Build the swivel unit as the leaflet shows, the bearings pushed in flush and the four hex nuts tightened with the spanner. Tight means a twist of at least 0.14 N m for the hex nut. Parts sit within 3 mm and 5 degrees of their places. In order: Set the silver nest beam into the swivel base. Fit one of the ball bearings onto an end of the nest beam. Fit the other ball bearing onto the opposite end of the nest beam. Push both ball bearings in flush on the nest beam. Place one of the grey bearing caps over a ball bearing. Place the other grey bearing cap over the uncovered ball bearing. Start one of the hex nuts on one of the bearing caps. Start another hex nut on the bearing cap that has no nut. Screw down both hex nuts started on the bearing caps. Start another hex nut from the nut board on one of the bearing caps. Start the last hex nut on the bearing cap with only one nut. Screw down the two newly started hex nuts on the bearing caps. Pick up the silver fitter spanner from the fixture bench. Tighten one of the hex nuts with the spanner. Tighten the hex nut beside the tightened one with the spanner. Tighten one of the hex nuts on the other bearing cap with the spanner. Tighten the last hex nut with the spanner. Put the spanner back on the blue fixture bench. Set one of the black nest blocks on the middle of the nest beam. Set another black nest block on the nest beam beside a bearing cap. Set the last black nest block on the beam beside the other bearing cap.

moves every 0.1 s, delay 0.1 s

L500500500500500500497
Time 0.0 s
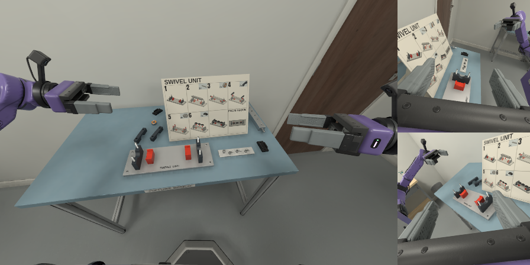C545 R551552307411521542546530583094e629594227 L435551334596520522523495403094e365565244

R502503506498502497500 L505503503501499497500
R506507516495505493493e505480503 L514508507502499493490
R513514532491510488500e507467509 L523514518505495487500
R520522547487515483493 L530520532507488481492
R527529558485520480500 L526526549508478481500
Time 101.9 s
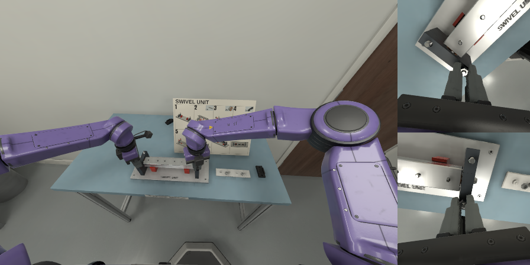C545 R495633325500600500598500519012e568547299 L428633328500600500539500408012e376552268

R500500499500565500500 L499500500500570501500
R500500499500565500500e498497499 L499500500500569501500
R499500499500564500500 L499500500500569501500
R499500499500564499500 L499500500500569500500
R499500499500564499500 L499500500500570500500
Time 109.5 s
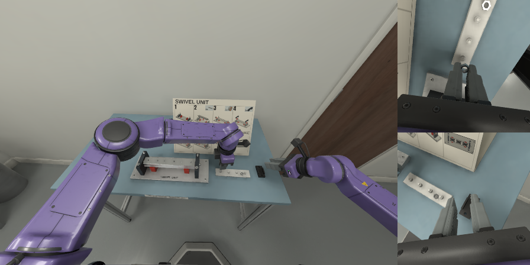C545 R574630330462576553583502556027e630587225 L523636331500600501518501402012e445561304

R460514499467515486500 L448452505500433500500
R460515498468516485500 L447456505500433500500
R460519497469517484500 L445462507500432500500
R462523497472516484500 L443467507500432500500
R470527497479512487500 L441473509500432499500
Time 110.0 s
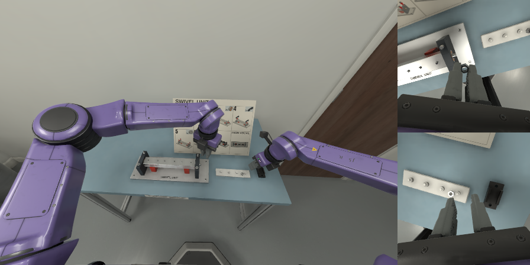C545 R558636329487597518594506535027e624562262 L502616332500600503590501457012e425550300

R481528498487507492500 L439478510501432499500
R491521498 L437483511501433499500
R498511499499501499500 L435488512500433499500
L432494513500433499500
L428502515499432499500
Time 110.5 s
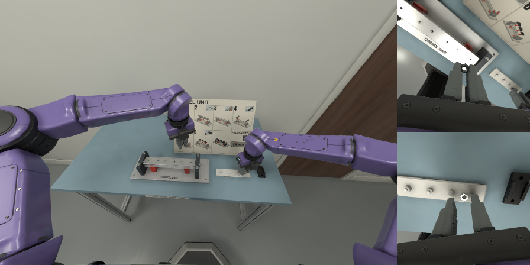C545 R550646328500600499597500523027e611558280 L477607336500600503587499550012e404547292

R499500500500500500500 L423511516499433499500
L422517516499435499500
L424524515499440499500
L430527513499447499500
L443527510498459500500
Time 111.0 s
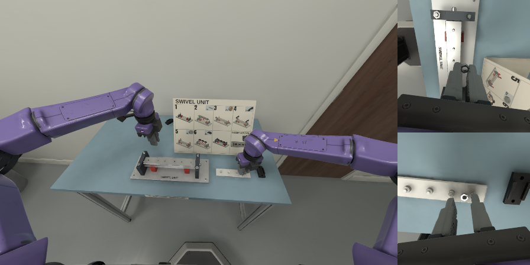C545 R550646328500600500597500523027e611558280 L450610342500600502519498598012e387553282

L457523507499472500500
L475514504499484500500
hold
R501500500
L500500500
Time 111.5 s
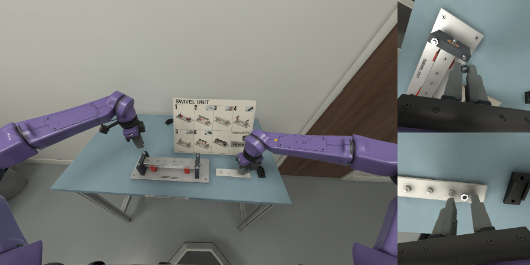C545 R550646328500600500597500523027e611558280 L429619345501600500470500595012e380558277

hold
hold
R499501500500493500500
R499502500500485500500
R499503500500479500500
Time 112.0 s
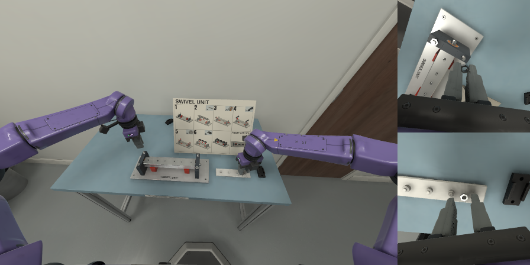C545 R550646328500600500597500526027e611558280 L429619345500600500469500595012e380558277

R499503500500477500500
R498503500500477500500
R498503500500477500500
R498503500500477500500
R498503500500477500500
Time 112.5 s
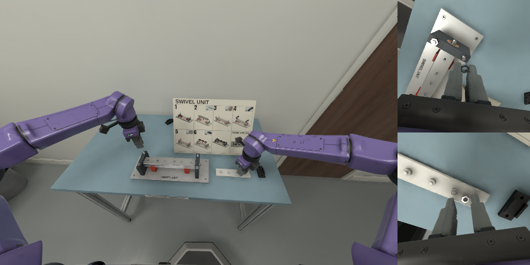C545 R550647328500600500583500556027e610557281 L429619345500600500469500595012e380558277

R498503500500477500500
R499503500500477500500
R499503500500477500500
R499502500500477500500
R498503500500477500500
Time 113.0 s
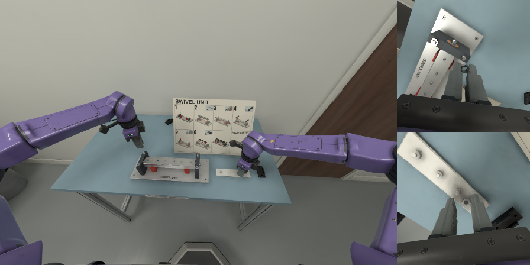C545 R549649328500600500562500578027e609557282 L429619345500600500469500595012e380558277

R498504500500478500500
R499508500500482500500
R499511500500488500500
R500510499
hold
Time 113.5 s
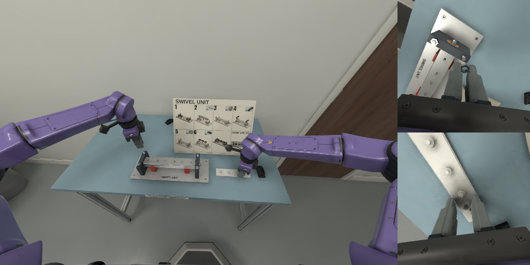C545 R548652328501600500537500593027e608557284 L429619345500600500469500595012e380558277

hold
hold
R500499500500500501473
hold
hold
R500500500
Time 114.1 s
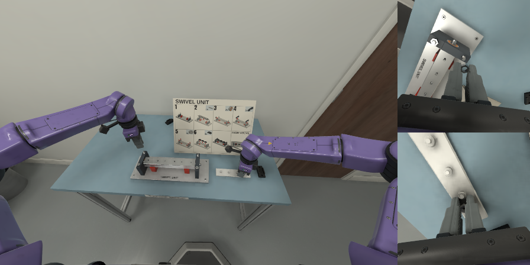C545 R548652328500600500536500593012e608558284 L429619345500600500469500595012e380558277

hold
hold
R500493500 L501504501500487500500
R499486500500499499500 L503509503500474501500
R496477501500497500500 L504516504500461501500
R489472502500493500500 L504520504500459500500
